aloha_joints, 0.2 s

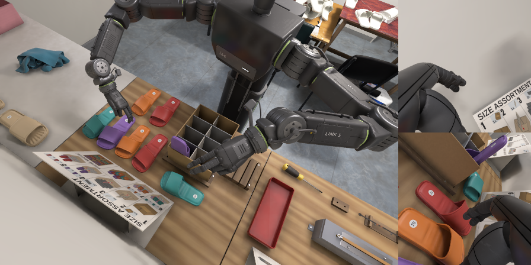R joints 83 56 -103 84 127 -51 -85, 533 -241 943, 15 3 -99, -2 100 2, 81, tips 12 -8 104, 20 87 105, 5 86 105, -9 34 55, -18 33 50. L joints 107 69 -95 117 63 -38 66, 566 198 1225, 37 -45 -81, -90 4 -43, 81, tips 13 10 103, 20 -89 105, 6 -89 105, -8 -34 55, -18 -32 50. Torso joints 786. Base. Camera 759 282 1690, -44 -26 -86, -65 75 11
[1.871, 1.213, -1.660, 2.046, 1.106, -0.661, 1.147, 1.00, 0.013, 0.010, 0.103, 0.020, -0.089, 0.105, 0.006, -0.089, 0.105, -0.008, -0.034, 0.055, -0.018, -0.032, 0.050, 1.449, 0.976, -1.801, 1.462, 2.225, -0.892, -1.491, 1.00, 0.012, -0.008, 0.104, 0.020, 0.087, 0.105, 0.005, 0.086, 0.105, -0.009, 0.034, 0.055, -0.018, 0.033, 0.050, 0.786, 0.000, 0.000, 0.000]

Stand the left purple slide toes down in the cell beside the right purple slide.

[1.872, 1.212, -1.660, 2.045, 1.107, -0.661, 1.146, 1.00, 0.013, 0.010, 0.103, 0.021, -0.089, 0.104, 0.005, -0.089, 0.105, -0.008, -0.034, 0.055, -0.017, -0.032, 0.050, 1.356, 0.936, -1.776, 1.257, 2.299, -1.038, -1.842, 1.00, 0.012, -0.007, 0.104, 0.020, 0.087, 0.105, 0.005, 0.087, 0.105, -0.009, 0.034, 0.055, -0.018, 0.033, 0.050, 0.785, 0.000, 0.000, 0.000]
